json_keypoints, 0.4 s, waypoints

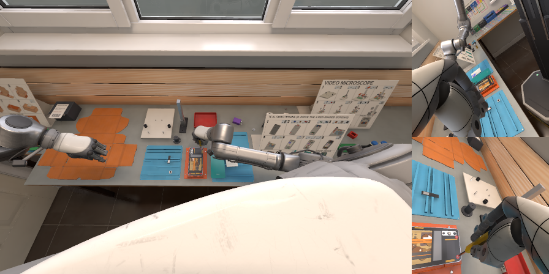R 488 -110 113, 8 -2 -100, 80 60 6, 4, tips 17 38 133, 26 59 135, 8 58 135, -11 38 70. L 451 299 273, -6 -16 -98, 31 94 -17, 0, tips 23 -48 87, 19 -52 135, 6 -47 80, -11 -44 71. Base. Head -18 60. Camera 117 -19 829, 47 -16 -87, -31 -95 0
{"right": {"points": [477.7, -108.0, 232.1, 478.2, -117.2, 111.8, 497.3, -102.8, 113.2], "thumb": [16.6, 38.1, 133.5], "index": [25.9, 58.6, 135.1], "middle": [7.6, 58.1, 134.9], "ring": [-10.8, 37.9, 70.3]}, "left": {"points": [457.7, 319.0, 391.1, 454.0, 308.6, 271.2, 447.9, 289.9, 274.6], "thumb": [22.5, -47.8, 86.5], "index": [18.8, -52.2, 134.7], "middle": [6.2, -46.7, 79.9], "ring": [-10.7, -43.5, 71.1]}, "base": [0.0, 0.0, 0.000], "head": [-0.315, 1.046]}

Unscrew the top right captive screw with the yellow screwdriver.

{"right": {"points": [481.9, -117.1, 230.3, 486.4, -121.3, 110.1, 489.6, -101.5, 111.2], "thumb": [19.6, 55.1, 127.6], "index": [23.6, 49.7, 131.6], "middle": [6.3, 47.9, 129.9]}, "left": {"points": [457.7, 319.5, 390.9, 454.6, 308.6, 271.0, 448.5, 289.9, 274.5], "thumb": [23.0, -47.8, 86.6], "index": [18.2, -52.3, 134.8], "middle": [6.3, -46.6, 80.2], "ring": [-10.6, -43.5, 71.0]}, "base": [-0.3, 0.1, 0.000], "head": [-0.313, 1.046]}
